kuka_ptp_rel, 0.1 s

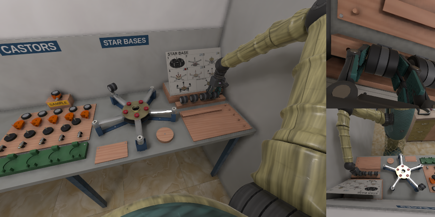R joints 143 45 -9 88 -39 -46 1, 700 -682 62, 5 -1 -100, 17 98 0, 56. Torso joints 577. Base. Head -24 42. Camera 127 -35 625, 68 -30 -66, -40 -91 0

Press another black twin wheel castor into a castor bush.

PTP_REL {A1 -0.01, A2 0.05, A3 0.01, A4 -0.08, A5 0.03, A6 -0.09, A7 -0.07}
GRIP(25.3)
